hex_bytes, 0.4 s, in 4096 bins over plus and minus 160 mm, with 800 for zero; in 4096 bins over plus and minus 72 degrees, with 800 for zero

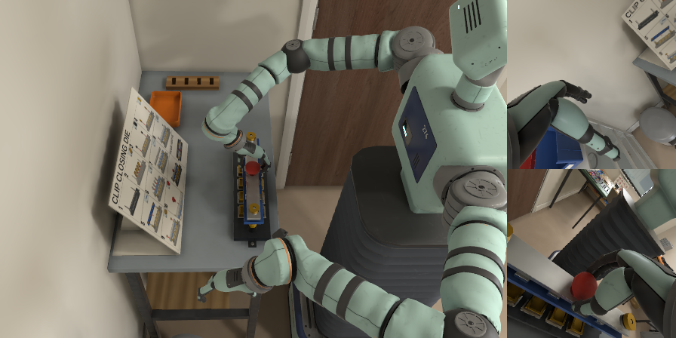R 51 1046 823, 0 100 -1, 99 0 -13, 49, tips 12 8 104, 20 69 105, 5 71 106. L -5 872 359, 0 100 0, 100 0 3, 81, tips 13 10 103, 18 -89 104, 3 -90 105. Base. Camera 1195, 4 79 61, 100 -5 0

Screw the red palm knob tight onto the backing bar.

8057FF8018008008007D880183E8008007CD8008007C48008027FE801800800800000800800800800800800800800800800800800
